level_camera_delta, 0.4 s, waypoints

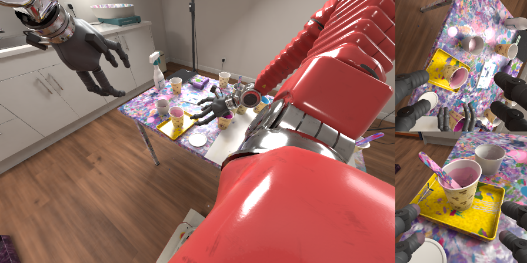R 5 394 471, -79 56 25, 30 -1 95, 86, tips 18 -52 147, 18 51 147, -18 51 147, -18 -51 147. L -225 173 360, 5 83 55, 8 -56 83, 69, tips 18 43 147, 18 -42 147, -18 -43 147, -18 42 147. Camera 506, 0 74 67, 100 0 0

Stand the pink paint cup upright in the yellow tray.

R508491498500500500499t500500499i500500500m500500499r500500500 L500500500501500500501i500500500m500500500r500500500
